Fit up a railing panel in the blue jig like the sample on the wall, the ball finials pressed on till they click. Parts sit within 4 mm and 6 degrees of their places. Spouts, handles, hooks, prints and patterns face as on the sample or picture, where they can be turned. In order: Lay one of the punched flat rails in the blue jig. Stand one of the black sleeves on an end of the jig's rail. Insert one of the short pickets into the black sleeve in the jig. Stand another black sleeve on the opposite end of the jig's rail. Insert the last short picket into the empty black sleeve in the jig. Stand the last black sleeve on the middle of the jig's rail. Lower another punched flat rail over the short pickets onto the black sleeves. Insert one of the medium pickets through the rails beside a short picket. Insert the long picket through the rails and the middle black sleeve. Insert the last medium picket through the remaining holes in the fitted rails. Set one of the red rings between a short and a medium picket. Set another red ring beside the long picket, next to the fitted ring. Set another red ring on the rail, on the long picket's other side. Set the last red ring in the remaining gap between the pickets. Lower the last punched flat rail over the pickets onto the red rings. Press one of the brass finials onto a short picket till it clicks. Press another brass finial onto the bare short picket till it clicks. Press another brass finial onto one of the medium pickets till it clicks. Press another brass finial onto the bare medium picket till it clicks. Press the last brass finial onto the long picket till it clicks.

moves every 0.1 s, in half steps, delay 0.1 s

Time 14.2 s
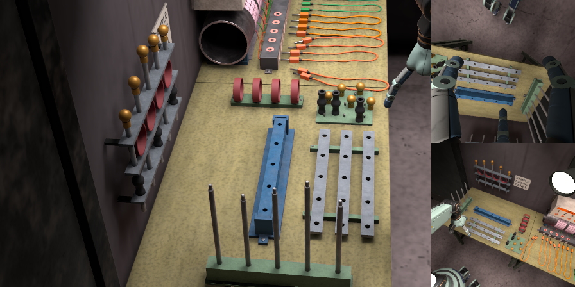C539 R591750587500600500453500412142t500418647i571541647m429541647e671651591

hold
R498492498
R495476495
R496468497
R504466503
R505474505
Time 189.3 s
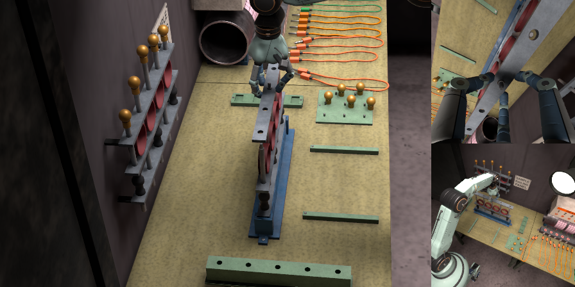C539 R504758620496600500401496517041t500475646i525516648m475516648e588676593

R502506498
R502506498
R500506500
R500506500
R502508500
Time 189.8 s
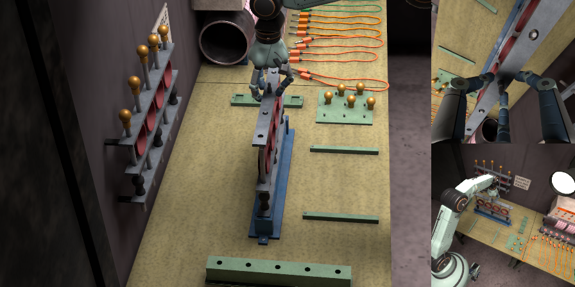C539 R504760620496600500401496517041t500475646i525516648m475516648e587677594

R502506500
R500506500
R500506500
R500508500
R502506500
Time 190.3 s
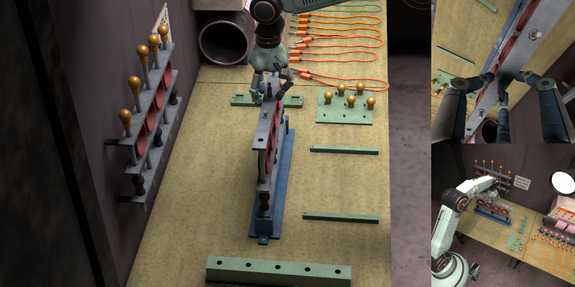C539 R504764620496600500401496517041t500475646i525516648m475516648e587677594

R502506498
R502506498
R500506500
R500506500
R500506500
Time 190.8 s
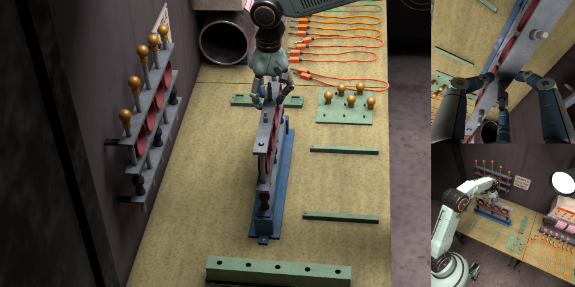C539 R504766620496600500401496517041t500475646i525516648m475516648e586678594

R502504500
hold
hold
hold
hold
R500508500
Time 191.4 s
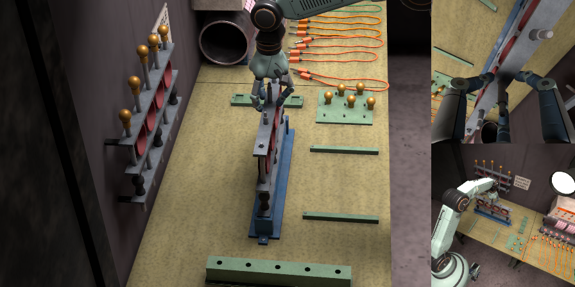C539 R504767620496600500401496517041t500475646i525516648m475516648e586678594

R500522500
R500528498
R500522498
R502516500
R502508500
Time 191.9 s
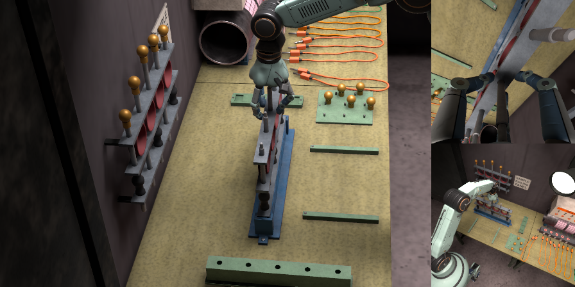C539 R504774620496600500401496517041t500475646i525516648m475516648e584680594

R502502500
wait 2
R500502500t500509497i497494499m503494499
Rt500499500i499500500m501500500
Rt500498500i502501500m498501500
Rt500496500i504502500m496502500
Rt500492500i507503499m493503499
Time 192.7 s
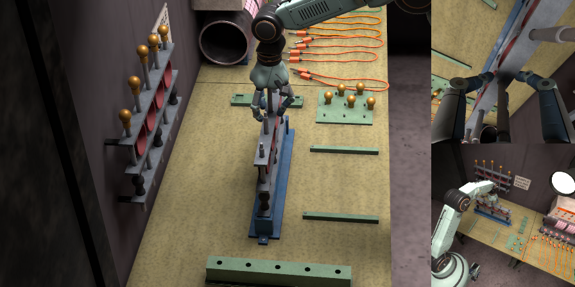C539 R504775620496600500401496517046t500471647i527518648m474518648e584680595

Ri505501499m494501499
Ri502499499m497500499
R500498500t500501500i498497499m502497499
R500482500t500507499i492495498m508494498
R500462500t500504500i496497500m504497500
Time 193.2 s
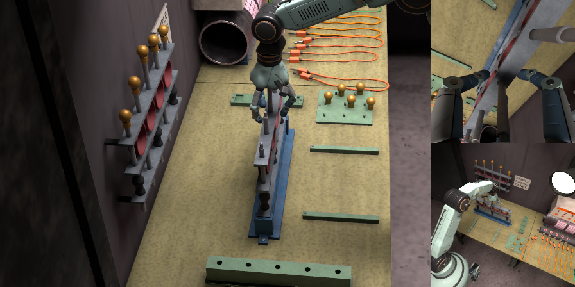C539 R504775620496600500401496517053t500466647i530518647m470518647e584680594

R500436500t500505499i493496498m506496498
R500418500t500499501i500500501m500500501
R500406500
R503402505t500498500i502501501m498501501
R518424531
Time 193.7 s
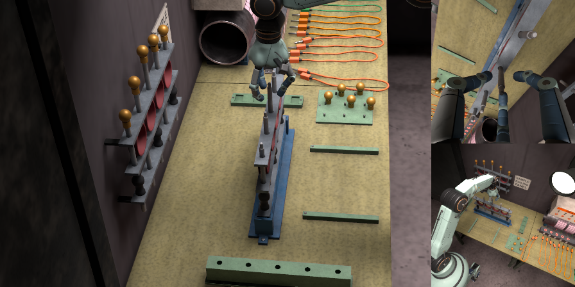C539 R504752620496600500401496517045t500469647i526515647m474515647e589675593

R535450560500498498500
R546476580
R552490587500498498500
R552516585500498498500
R548538582
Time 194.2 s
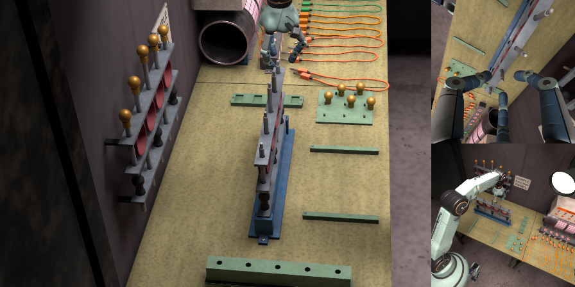C539 R515745638497600500401497515046t500469646i526515647m473515647e595672600

R545556576500498498500
R540566569
R539570565502498498500
R539570565
R539570565500498500500
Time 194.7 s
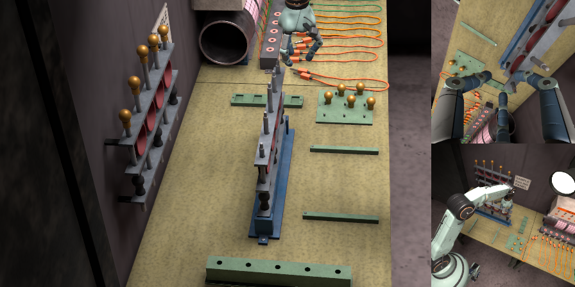C539 R528763659498600500401498513046t500469646i526515647m473515647e596675609

R539572565500496500500
R538572567
R539570565502498498500
R539568563
R539570565500498498500
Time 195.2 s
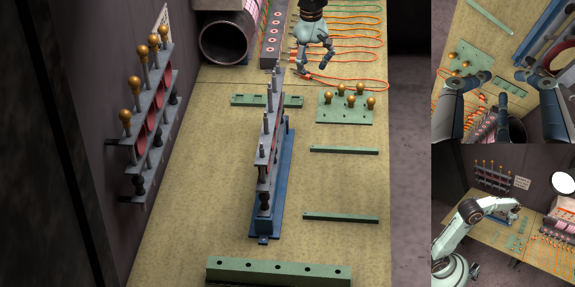C539 R539783677499600500401499511046t500469646i526515647m473515647e595683621

R539570565
R538572567
R539570565502498498500
R537566560
R533562552502498500500
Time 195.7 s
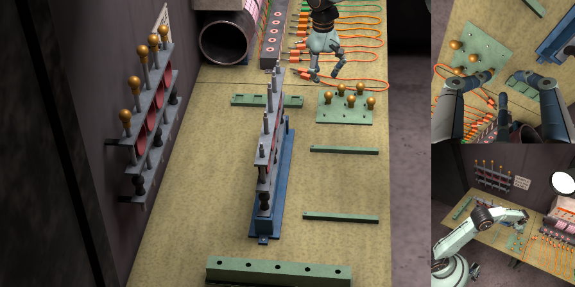C539 R550802695501600500400501509046t500469646i526515647m473515647e595696634

R524554540
R514544526
R508536513
R503528507
R502520502
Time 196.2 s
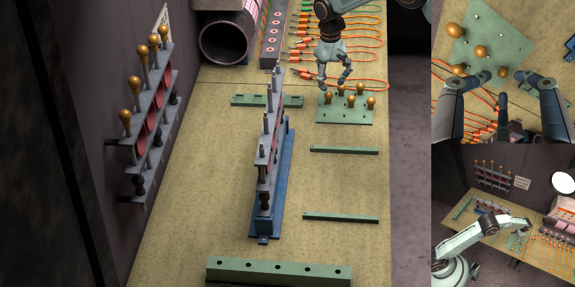C539 R554813701500600500400500509046t500469646i526515647m473515647e595704640

R500512500
hold
R500502500
hold
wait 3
R498512502t500504500i495497500m504498500
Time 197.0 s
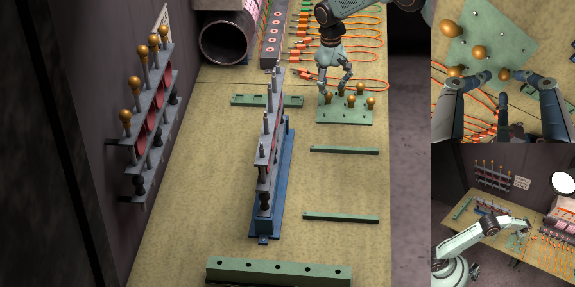C539 R554815701500600500400500509046t500469646i526515647m473515647e595705641

R498526502500498498500
R498532502t500504500i495497500m504498500
R500530500t500504501i495497500m504497500
R500520500t500504501i495497500m504497500
R500512500t500505500i495497500m504497500
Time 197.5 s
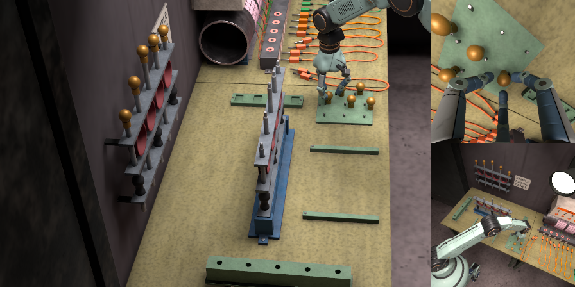C539 R554822701501600500400501508031t500475647i519511647m479512647e593710642

Rt500506500i495497500m505498500
R500502500t500506500i499500500m505498500
Rt500506500m505498500
Rt500506499m501500499
Rt500509496i487492494m512493494
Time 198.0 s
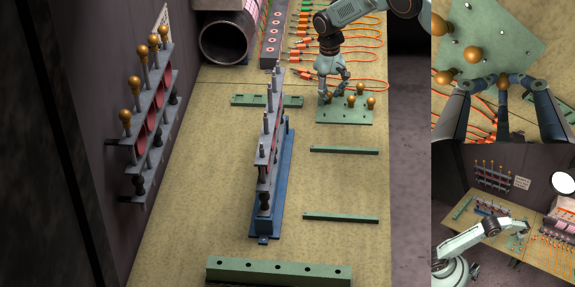C539 R554823702501600500400501508023t500482647i518510647m483511647e593710642

Rt500516491i475485485m523486486
R500498500t500523486i468481477m531481478
R500482500t500518490i475487484m524486484
R498464498t500516491i477489486m522488486
R495446483
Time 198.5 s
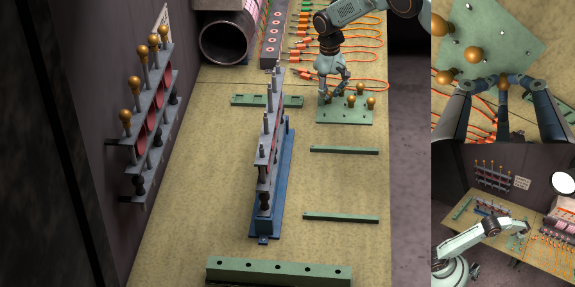C539 R553819701501600501400501508019t500484646i515508647m484509646e594708641

R487436464498502500500t500517491i476488485m523487485
R479438440t500519489i473486482m526485482
R472450421t500521488i470485479m528484480
R469454412500502500500t500522487i469484478m530483479
R469456410
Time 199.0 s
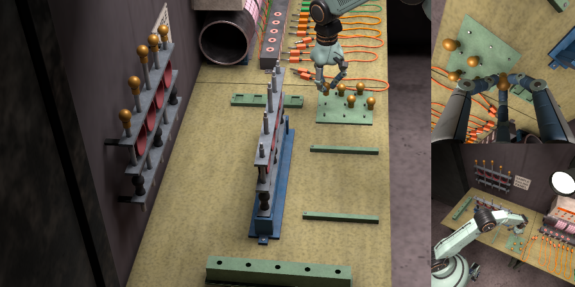C539 R548806687501600500400501509019t500484646i515508646m484509646e593692629

R469454410
R471454413498502500500
R469454412
R469456412
R469454410500502500500
